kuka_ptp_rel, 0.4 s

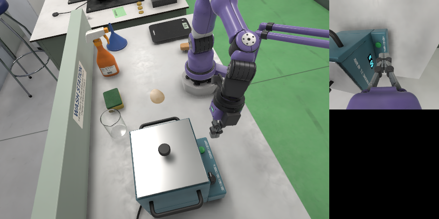R joints -46 12 104 23 57 163, 266 186 959, 20 -9 -98, -66 72 -21, 0. Camera 543 278 1454, -44 -42 -79, -56 82 -12

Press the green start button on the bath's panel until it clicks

PTP_REL {A1 -8.15, A2 -9.53, A3 1.51, A4 -0.90, A5 5.04, A6 4.91}
GRIP(51.6)
